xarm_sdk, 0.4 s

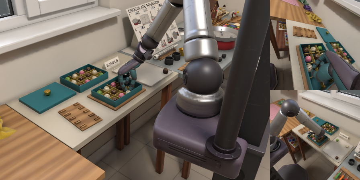R 432 -178 795, -14 9 -99, 79 61 -5, 0, tips 15 37 124, 16 56 125, 6 43 73, -10 40 65, -21 39 58. Camera -114 718 1430, 42 -74 -52, -86 -50 2
arm.set_servo_cartesian([431.8, -178.4, 794.7, -177.0, -9.0, 126.9])
arm.set_gripper_position(0)
arm.move_thumb(14.9, 36.7, 123.5)
arm.move_index(16.2, 56.4, 124.8)
arm.move_middle(6.2, 43.4, 72.9)
arm.move_ring(-9.7, 40.4, 64.7)
arm.move_little(-21.3, 39.0, 58.4)

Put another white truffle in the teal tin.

arm.set_servo_cartesian([430.8, -177.1, 816.0, -177.0, -8.3, 119.5])
arm.move_thumb(15.5, 39.7, 123.0)
arm.move_index(16.8, 52.7, 124.1)
arm.move_middle(6.0, 43.5, 69.4)
arm.move_ring(-9.7, 40.6, 61.2)
arm.move_little(-21.5, 39.5, 55.9)
